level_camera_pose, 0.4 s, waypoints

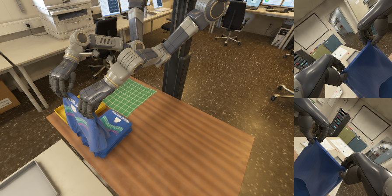R -329 400 455, -10 95 -29, -31 -30 -90, 1, tips 15 43 122, 22 59 125, 4 60 124, -12 56 122, -28 57 109. L -206 400 358, -26 95 -16, 80 30 51, 2, tips 16 -41 123, 20 -59 126, 4 -57 125, -12 -52 122, -28 -53 109. Base. Camera 1514, 1 68 73, 100 -1 0
R418600364490595471469470410001t500500500i500500500m500500500r500500500l500500500 L449600339474595484580530551002t500500500i500500500m500500500r500500500l500500500 B500500500

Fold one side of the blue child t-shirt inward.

R409603353489594467469465411000t502508497i499492497m500498499 L440603329470594482579535551000t500488495i500511496m501504498l500499500
